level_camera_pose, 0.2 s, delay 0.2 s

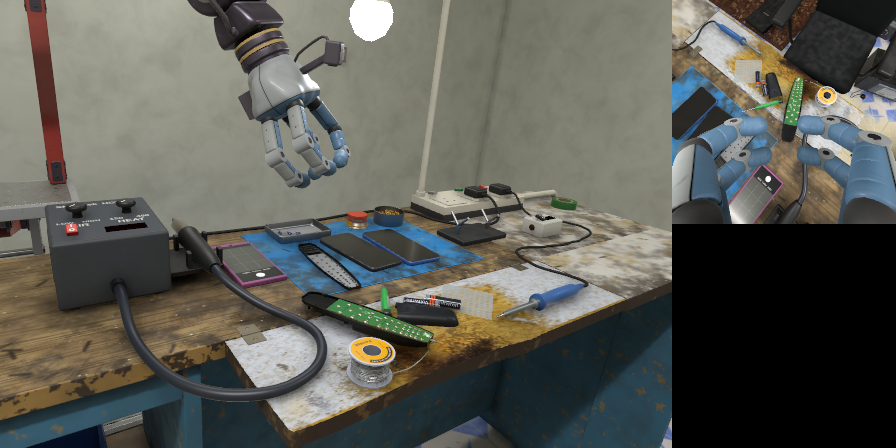R -4 132 553, 51 85 -13, -29 2 -96, 29, tips 18 -24 130, 18 21 130, -18 21 130, -18 -21 130. Camera 315, 2 33 95, 100 -7 0
R499533388551585487471502404029t500500500i500500500m500500500r500500500

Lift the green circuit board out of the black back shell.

R508545382545588483461502408031i500502501m500502501r500498501
